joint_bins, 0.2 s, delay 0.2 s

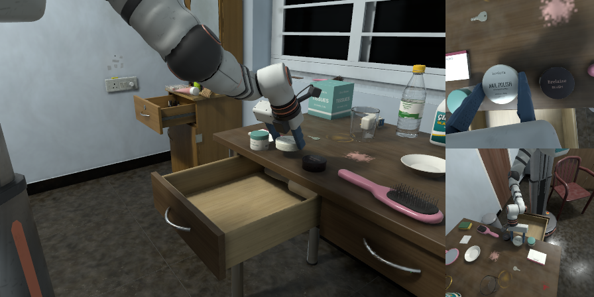R joints -7 44 77 27 -46 -143, 394 -528 784, 42 -30 -86, -59 -81 0, 71. Torso joints 815. Camera -427 -505 1079, 91 20 -36, 21 -98 -2

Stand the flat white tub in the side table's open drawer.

127 129 129 128 128 129 154 128
